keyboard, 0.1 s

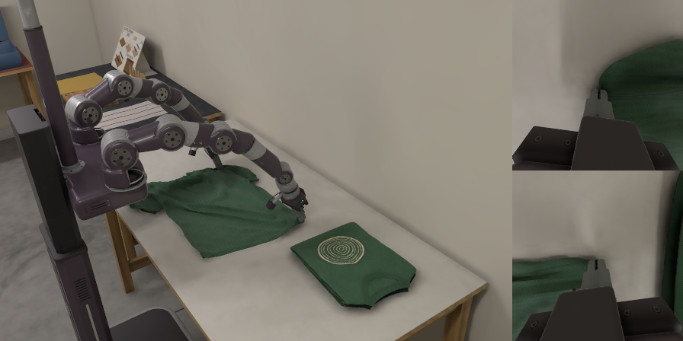R 99 1104 1551, 28 95 15, 61 -5 -79, 3. L -235 1120 1999, 27 96 6, 39 -5 -92, 2. Base. Camera 1137, -3 50 87, 100 6 0

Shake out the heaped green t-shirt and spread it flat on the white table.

R> x1
